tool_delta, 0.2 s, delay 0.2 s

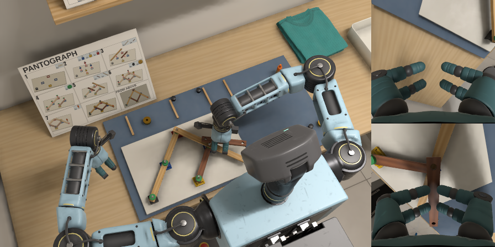R 107 1334 578, 1 100 0, 12 0 99, 9, tips 19 -12 109, 19 14 109, -19 13 109, -19 -12 109. L -297 1285 477, -1 100 0, 73 1 -69, 24, tips 19 20 109, 19 -20 109, -19 -20 109, -19 20 109. Base. Camera 2242, -1 90 44, 100 1 0

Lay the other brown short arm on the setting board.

R592429485500501526491t500508494i500487491m500488492r500511492 L500500500500500500501t500500500i500500500m500500500r500500500 B500500500
